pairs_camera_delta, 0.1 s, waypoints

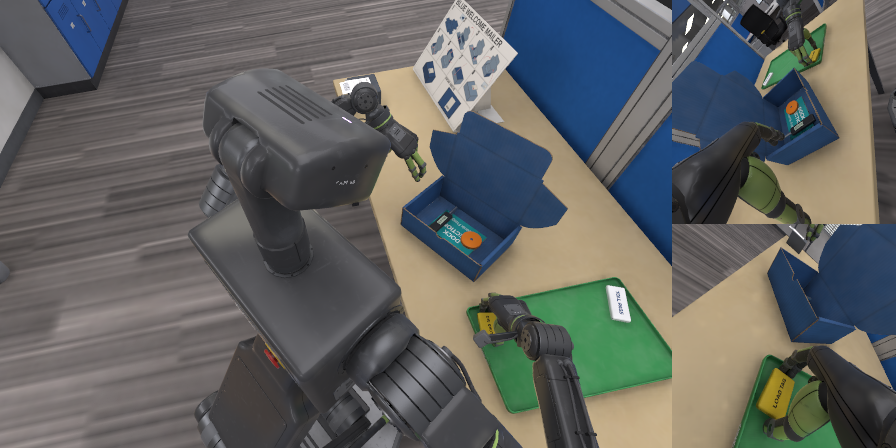R 370 240 864, 7 58 81, -1 -81 59, 66, tips 15 6 125, 24 88 126, 6 87 125, -10 40 66, -22 39 60. L 179 -157 1009, 19 48 86, -78 -46 43, 96, tips 15 12 123, 23 -106 124, 6 -106 125, -10 -40 66, -22 -39 60. Base. Camera 1664, -7 -58 -81

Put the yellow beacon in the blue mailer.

R: position x=+0 y=+1 z=+1 rotation rx=-0.5 ry=-0.3 rz=-0.7 grip=-7 thumb thumb_x=+0 thumb_y=+3 thumb_z=+0 index index_x=+0 index_y=-4 index_z=+0 middle middle_x=+0 middle_y=-5 middle_z=+1 ring ring_x=+0 ring_y=+0 ring_z=-1 little little_x=+0 little_y=+0 little_z=-1 | L: position x=+0 y=-1 z=+0 rotation rx=-0.2 ry=+0.8 rz=+0.1 thumb thumb_x=+0 thumb_y=+0 thumb_z=+0 index index_x=+0 index_y=+0 index_z=+0 middle middle_x=+0 middle_y=+0 middle_z=+0 ring ring_x=+0 ring_y=+0 ring_z=+0 little little_x=+1 little_y=+0 little_z=+0 | base forward=+0 left=+0 turn_left=+0.0
